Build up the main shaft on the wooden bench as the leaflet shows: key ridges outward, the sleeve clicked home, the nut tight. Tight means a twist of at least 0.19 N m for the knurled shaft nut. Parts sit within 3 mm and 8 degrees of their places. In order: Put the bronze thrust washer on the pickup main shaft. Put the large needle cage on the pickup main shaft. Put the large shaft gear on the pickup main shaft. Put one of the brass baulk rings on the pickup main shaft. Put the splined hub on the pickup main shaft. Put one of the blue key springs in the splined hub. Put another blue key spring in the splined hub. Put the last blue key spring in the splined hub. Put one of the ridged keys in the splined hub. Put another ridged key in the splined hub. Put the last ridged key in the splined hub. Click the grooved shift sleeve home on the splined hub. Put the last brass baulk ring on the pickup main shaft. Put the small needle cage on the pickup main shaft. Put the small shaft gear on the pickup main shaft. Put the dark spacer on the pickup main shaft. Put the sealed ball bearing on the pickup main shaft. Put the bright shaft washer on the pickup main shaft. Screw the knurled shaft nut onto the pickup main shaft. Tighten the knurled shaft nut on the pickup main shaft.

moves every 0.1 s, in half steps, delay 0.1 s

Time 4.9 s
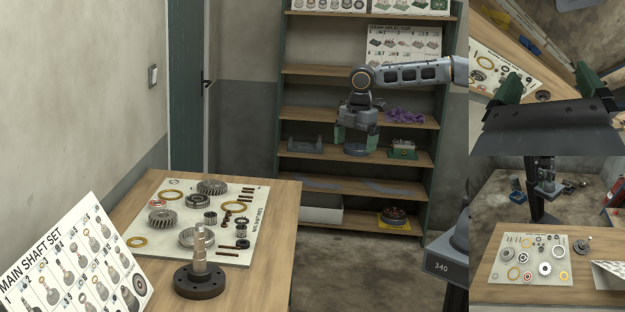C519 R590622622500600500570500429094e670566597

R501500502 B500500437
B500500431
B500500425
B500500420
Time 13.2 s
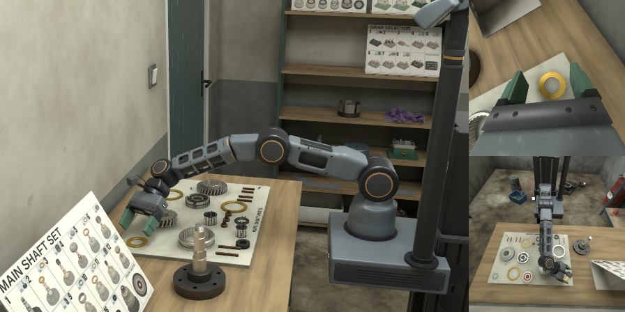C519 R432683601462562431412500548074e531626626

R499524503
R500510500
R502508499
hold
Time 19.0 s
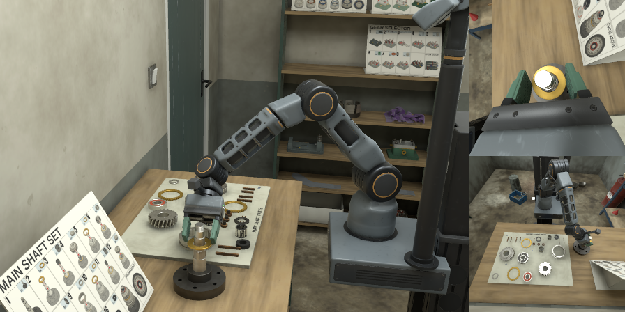C519 R482663553488562422401500515061e556585606

R501512502
R500526500
R500538500
R500544500
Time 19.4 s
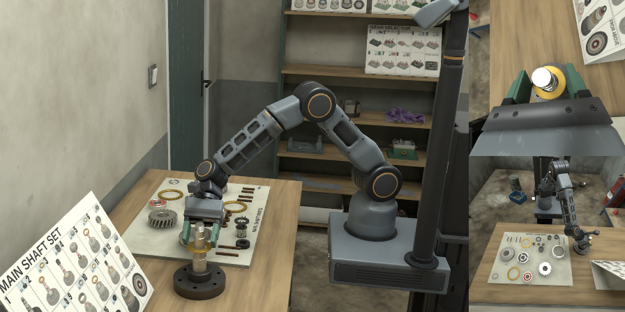C519 R482666553488562422401500515061e555586606

R501538502
R501530502
R500532500
R500542500
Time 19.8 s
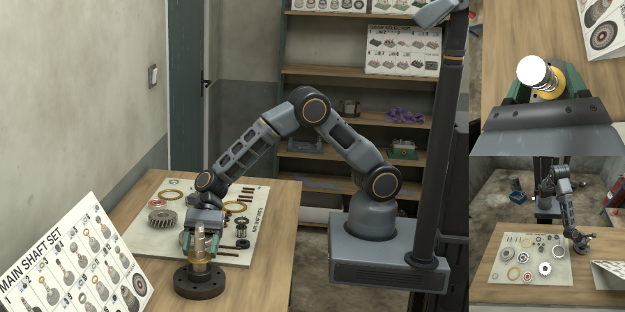C519 R482674553488561422401500515061e552589606

R500538500
R501524502
R501510502
R500504500
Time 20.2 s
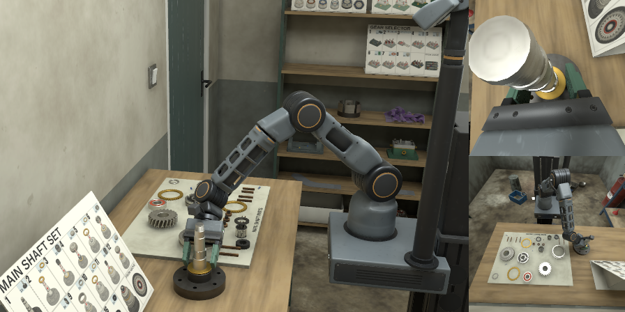C519 R482680553488561422401500515061e549592605

R500502500
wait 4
R500504500499500498513
hold
hold
hold
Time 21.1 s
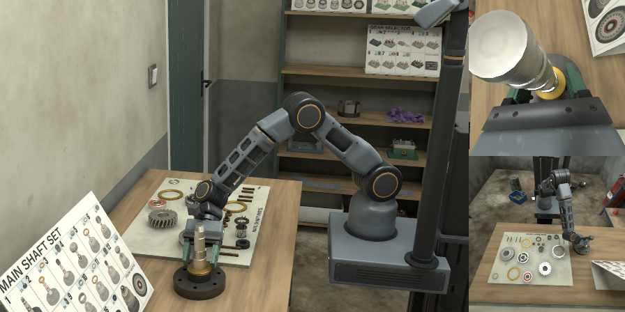C519 R482681553488561422401500515065e548593605

hold
hold
R500498500
hold
hold
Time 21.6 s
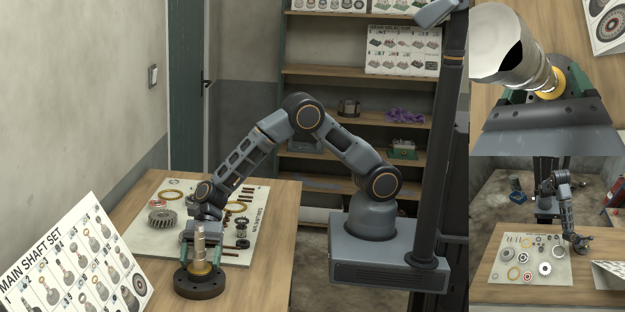C519 R482681553488561422401500515074e548593605

hold
R502494510
R504488526
R506476552
R508468574
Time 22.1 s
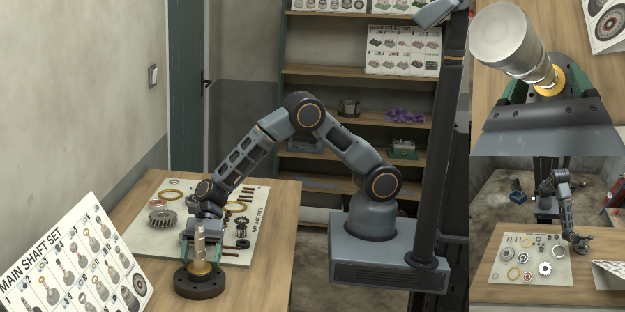C519 R482680556488561422401500515074e549592606

R508464596
R508466611502500499486
R505470619
R504476621500500500500
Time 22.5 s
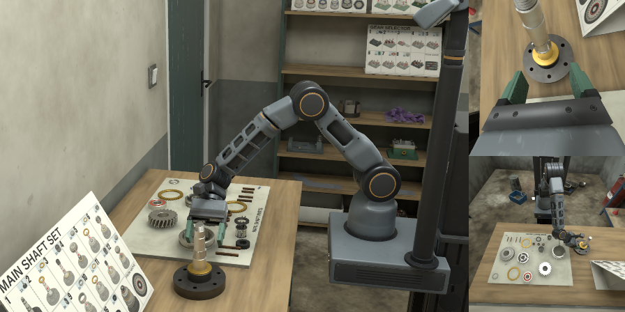C519 R484673574488561422401500516074e553586615

R503482620
R501486620
R500492623
R500498623
